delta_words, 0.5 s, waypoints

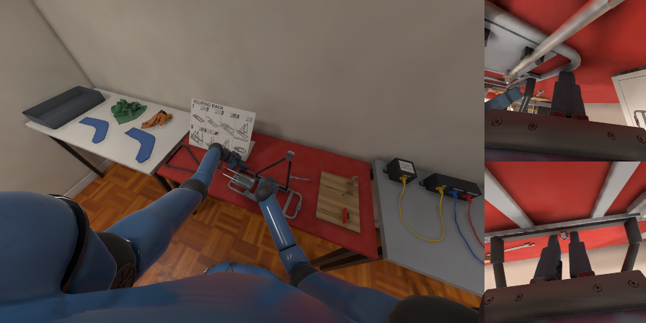R 160 769 471, 30 67 68, -91 0 40, 16. L 18 776 571, 70 71 2, -2 -1 100, 0. Base. Camera 805, 0 78 62, 100 0 0

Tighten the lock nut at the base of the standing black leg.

R up 1 away 2 ccw 31 close 16 L down 6 tipaway 0 open 1 B500500500
